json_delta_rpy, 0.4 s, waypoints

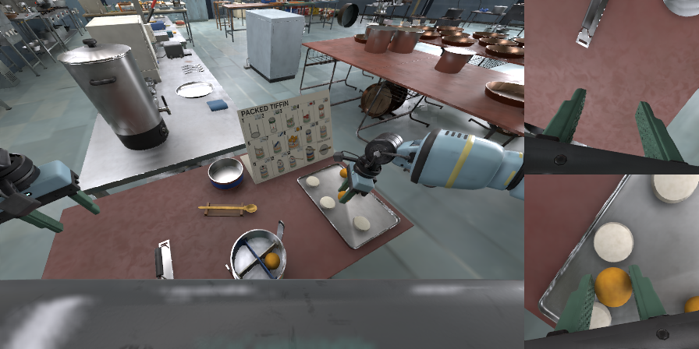R 478 -280 86, -2 18 -98, 97 -24 -6, 38. L 310 399 247, 0 0 -100, -63 77 0, 56. Base. Head 0 49. Camera 132 -1 587, 66 0 -75, 0 -100 0

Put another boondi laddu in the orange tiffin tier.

{"right": {"position": {"x": -25.7, "y": 133.4, "z": 47.8}, "rotation": {"roll": -0.2, "pitch": -0.1, "yaw": 3.3}, "grip": 0.33}, "left": {"position": {"x": 0.2, "y": 0.5, "z": -0.3}}, "base": {"forward": 0.1, "left": 0.0, "turn_left": 0.0}, "head": {"pan": 0.0, "tilt": -0.1}}
